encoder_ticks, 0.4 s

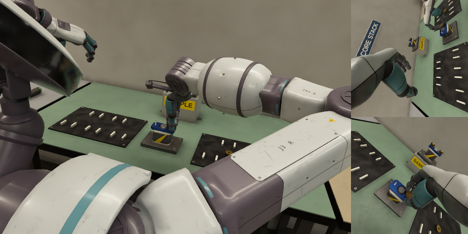R joints 146 45 -104 117 71 -64 61, 729 -73 957, 0 -1 -100, 95 30 0, 20, tips 21 37 153, 34 76 155, 9 77 155. L joints 150 74 -85 125 78 -65 0, 685 298 1144, 50 27 -82, -65 75 -15, 68, tips 22 -14 154, 30 -102 155, 6 -102 155. Torso joints 289. Base. Camera -98 -341 1412, 86 27 -44, 34 -94 9
3712,2563,867,3383,2855,1320,2744,20,21,37,153,34,76,155,9,77,155,3760,2885,1075,3473,2931,1309,2046,68,22,-14,154,30,-102,155,6,-102,155,289,0,0,2048

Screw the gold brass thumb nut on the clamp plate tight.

3720,2541,861,3389,2827,1257,2867,1,24,58,148,32,68,152,8,68,151,3760,2885,1076,3472,2932,1309,2045,68,22,-14,154,30,-102,155,6,-103,155,288,0,0,2048
